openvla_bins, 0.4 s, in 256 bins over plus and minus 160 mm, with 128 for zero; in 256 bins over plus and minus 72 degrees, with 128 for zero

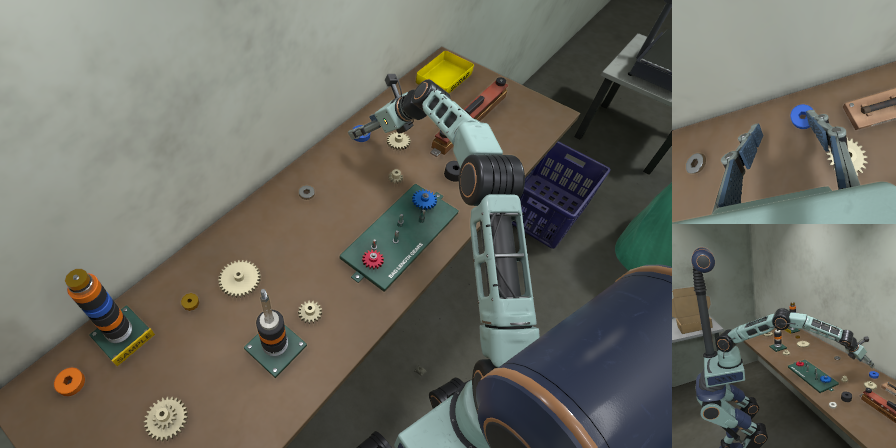R 82 -276 1416, -50 6 87, 69 -57 43, 78. Base. Camera 1071, 1 -59 -80

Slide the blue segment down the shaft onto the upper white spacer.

135 117 155 127 129 131 145 128 128 128
